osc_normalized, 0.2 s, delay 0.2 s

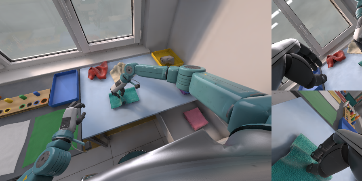R 527 -42 747, 0 0 -100, 3 100 0, 5, tips 15 29 125, 24 47 125, 5 51 126. L 435 152 853, 61 -18 -77, -77 9 -63, 21, tips 15 -29 124, 21 -65 125, 4 -65 125. Base. Head -20 54. Camera 154 -25 1307, 55 -20 -81, -34 -94 0

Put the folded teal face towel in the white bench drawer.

[0.000, 0.000, 0.123, 0.000, 0.000, 0.000, 1.00, 0.000, 0.000, 0.000, 0.000, 0.000, 0.000, 0.000, 0.000, 0.000, 0.000, 0.000, 0.000, 0.000, 0.000, 0.000, 0.57, 0.000, 0.000, 0.000, 0.000, 0.000, 0.000, 0.000, 0.000, 0.000, 0.000, 0.000, 0.000, 0.000, 0.000]
